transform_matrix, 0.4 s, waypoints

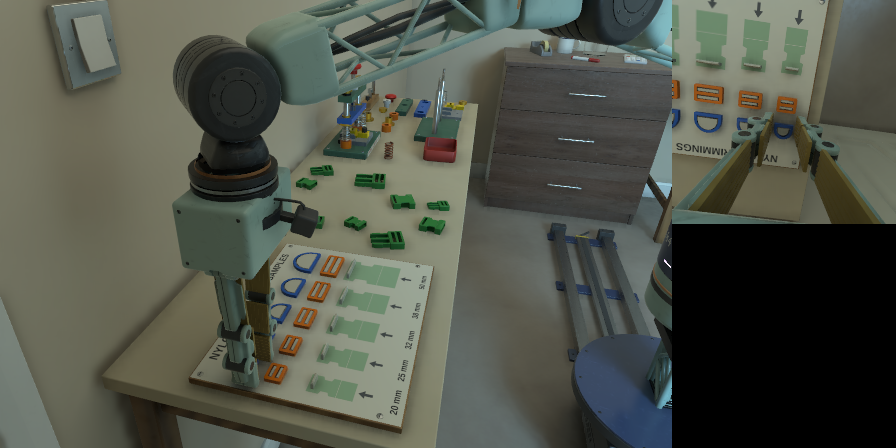R 837 727 35, 0 0 -100, -1 100 0, 35. Camera 605 1148 484, 25 -84 -48, -96 -28 1
matrix: -1.000 -0.009 0.002 0.837 -0.009 1.000 -0.003 0.727 -0.002 -0.003 -1.000 0.035; gripper: 0.035

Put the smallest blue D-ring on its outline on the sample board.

matrix: -1.000 -0.007 0.002 0.837 -0.007 1.000 -0.004 0.726 -0.002 -0.004 -1.000 0.050
